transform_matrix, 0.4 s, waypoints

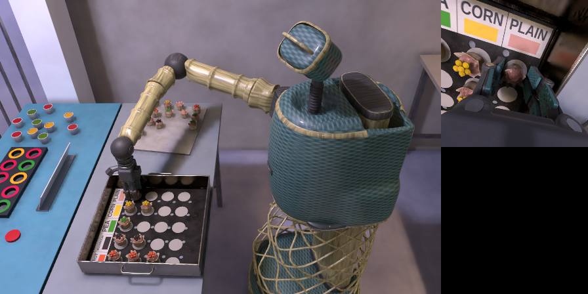R 742 -141 38, 1 1 -100, -24 -97 -1, 48. Base. Camera 530 1080 1261, -10 -75 -65, -98 18 -5
matrix: 0.971 -0.240 0.008 0.742 -0.240 -0.971 0.009 -0.141 0.005 -0.011 -1.000 0.038; gripper: 0.048
base: 0.000 0.000 0.000

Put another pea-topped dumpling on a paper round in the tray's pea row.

matrix: 0.959 -0.282 0.002 0.730 -0.282 -0.959 0.006 -0.155 0.000 -0.006 -1.000 0.099
